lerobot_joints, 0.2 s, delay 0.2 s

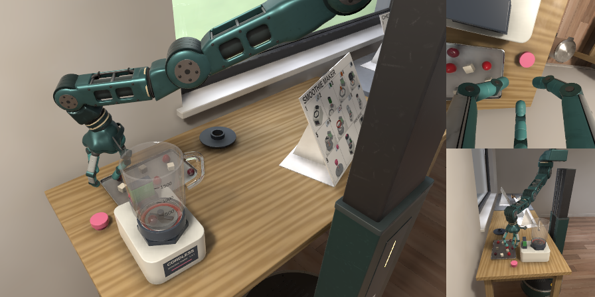R joints -53 58 27 -7 -110 -15, 414 442 150, 9 22 -97, 37 90 24, 46, tips 0 -31 153, 27 16 152, -27 16 152. Torso joints 825. Base. Camera -329 646 742, 62 -51 -59, -65 -76 -2
{"j1.pos": -53.3, "j2.pos": 58.0, "j3.pos": 27.2, "j4.pos": -6.7, "j5.pos": -110.3, "j6.pos": -15.2, "grip.pos": 31, "thumb_x.pos": 0.0, "thumb_y.pos": -31.2, "thumb_z.pos": 152.7, "index_x.pos": 27.0, "index_y.pos": 15.6, "index_z.pos": 152.2, "middle_x.pos": -26.9, "middle_y.pos": 15.5, "middle_z.pos": 152.5, "t1.pos": 824.9, "forward.pos": 0.0, "left.pos": 0.0, "turn_left.pos": 0.0}

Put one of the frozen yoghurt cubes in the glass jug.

{"j1.pos": -53.7, "j2.pos": 51.5, "j3.pos": 35.3, "j4.pos": -27.1, "j5.pos": -100.6, "j6.pos": -55.2, "grip.pos": 31, "thumb_x.pos": 0.0, "thumb_y.pos": -31.3, "thumb_z.pos": 152.7, "index_x.pos": 26.8, "index_y.pos": 16.2, "index_z.pos": 153.0, "middle_x.pos": -27.6, "middle_y.pos": 15.6, "middle_z.pos": 153.2, "t1.pos": 824.8, "forward.pos": -0.1, "left.pos": 0.0, "turn_left.pos": 0.0}
